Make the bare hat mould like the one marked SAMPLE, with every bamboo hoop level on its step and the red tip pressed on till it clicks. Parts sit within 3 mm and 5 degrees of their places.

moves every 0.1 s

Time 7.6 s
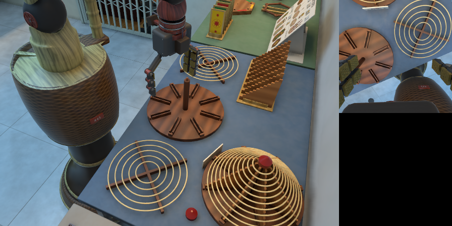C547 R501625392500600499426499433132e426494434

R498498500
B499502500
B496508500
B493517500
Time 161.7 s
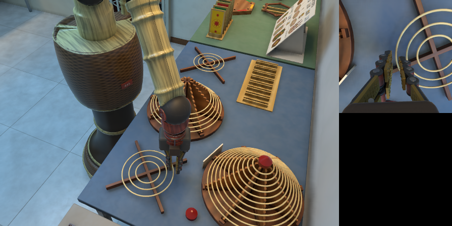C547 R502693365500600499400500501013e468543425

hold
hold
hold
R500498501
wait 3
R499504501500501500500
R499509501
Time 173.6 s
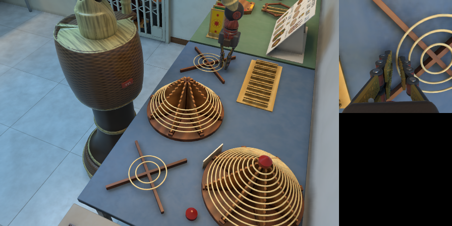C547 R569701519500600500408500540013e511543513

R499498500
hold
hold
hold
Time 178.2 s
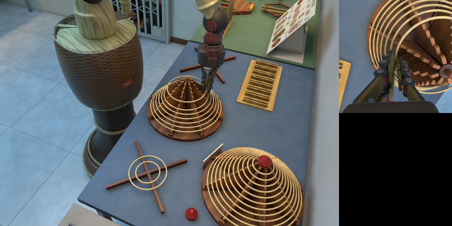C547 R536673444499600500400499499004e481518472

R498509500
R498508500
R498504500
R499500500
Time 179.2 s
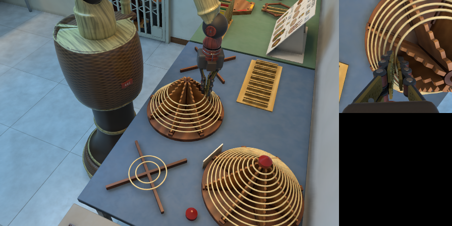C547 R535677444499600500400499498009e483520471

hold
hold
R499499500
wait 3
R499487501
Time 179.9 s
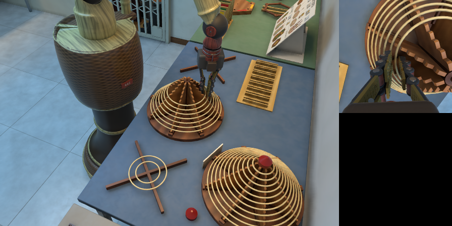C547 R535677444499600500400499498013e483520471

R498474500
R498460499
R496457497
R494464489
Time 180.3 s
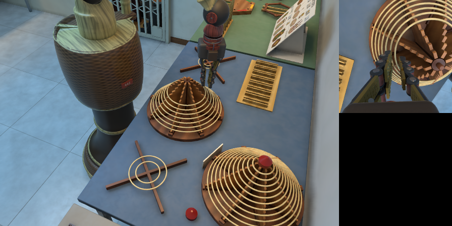C547 R535663443500600499400500498013e476513475

R489478479500501500500
R483491466500502500500
R478496456500503500500
R475498451500503501500
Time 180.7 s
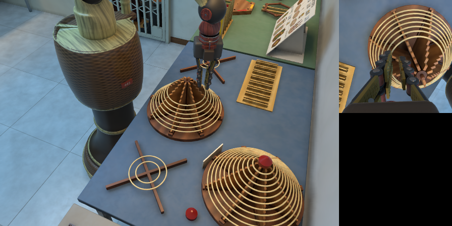C547 R529658430500600500400500501013e471510470

R473498449500503501500
R473498448499503500500
R473498448499504500500
R473499449499503500500
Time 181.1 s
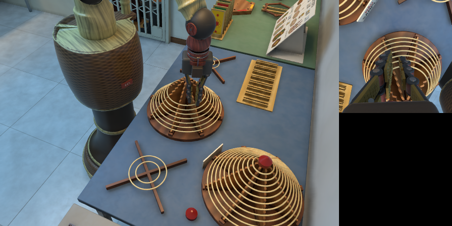C547 R519658409500600500400500506013e466512460

R474500448499503500500
R474505449499503501500
R474511450499503501500
R476522454499503500500
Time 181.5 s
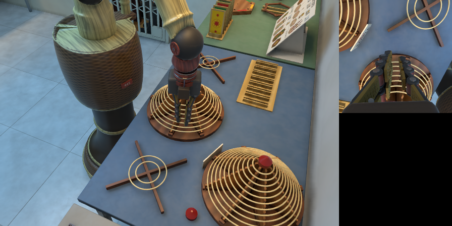C547 R508660388499600501401499510013e463517448

R479531459498503500500
R482540465
R484545470498501500500
R486547473499502500500
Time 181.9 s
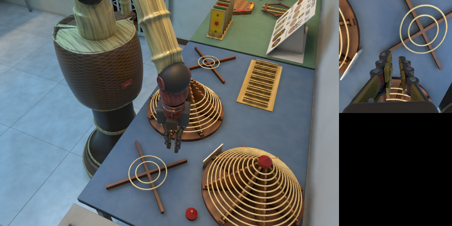C547 R501676372499600500401499513013e464529434

R487545476
R490536481
R493525487498501500500
R497512494
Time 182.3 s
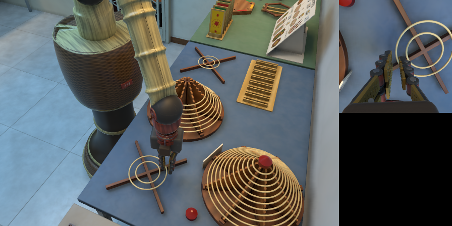C547 R496692364499600500401499515013e465541424

hold
R500499502
hold
hold
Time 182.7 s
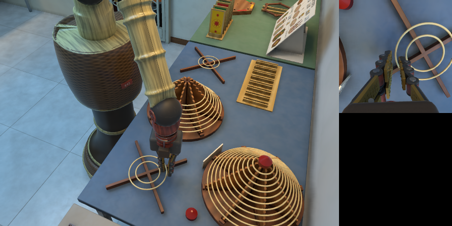C547 R496693364499600499401499516013e465542424

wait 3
R500498501
hold
hold
R500504501
R500510501501499500500
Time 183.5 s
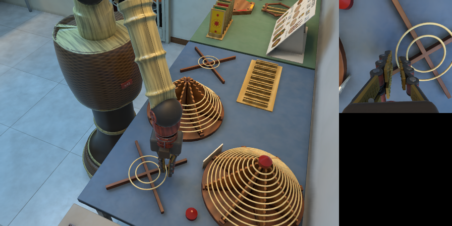C547 R496694364499600499401499515013e465543423

R500513501
R500510500
R499509501
R499508502
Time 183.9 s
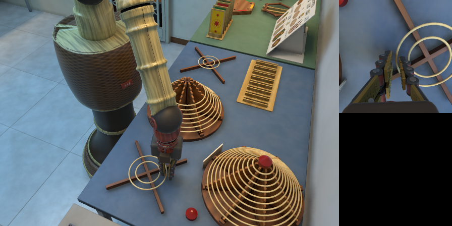C547 R496700363499600500401499515013e466547421

hold
R500501501
hold
R500498501500500500487
hold
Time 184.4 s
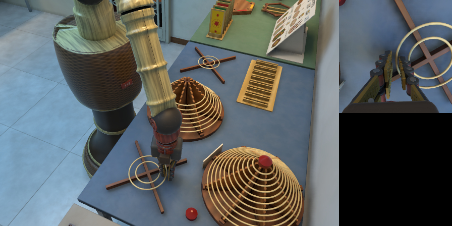C547 R496701364499600500401499515013e466548421

hold
hold
hold
hold
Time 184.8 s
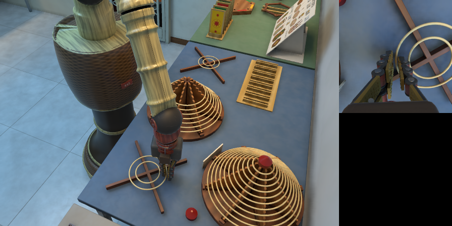C547 R497701364499600500401499515006e466548421

hold
hold
hold
hold
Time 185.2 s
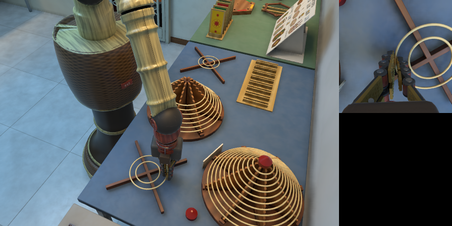C547 R497701364499600500401499515004e466548421

hold
hold
R500488502
R501476504
R503464508
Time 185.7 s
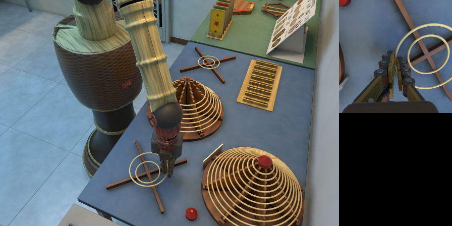C547 R497695364499600500401499515004e466545423

R505459514
R509453521500499500500
R511450526500498500500
R512449528
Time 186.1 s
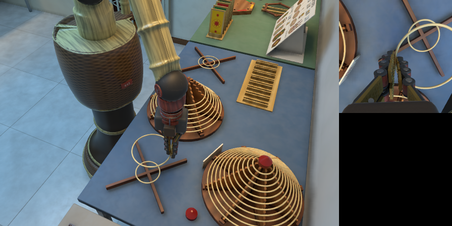C547 R501676373500600498401500513004e464530433

R512449529501499500500
R513450530501498500500
R514452532
R516459537501498500500
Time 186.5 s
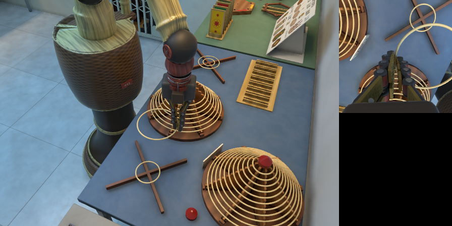C547 R506656385500600498401500511004e461516447

R519466543501498500500
R521477548501497500500
R522486551501497500500
R523494553502497500500
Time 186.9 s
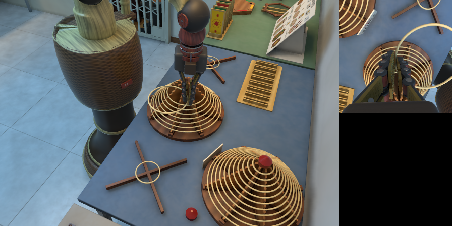C547 R515648405500600498400500508004e461508461

R523497554501497500500
R523499554501497500500
R522499553
R521499549501498499500
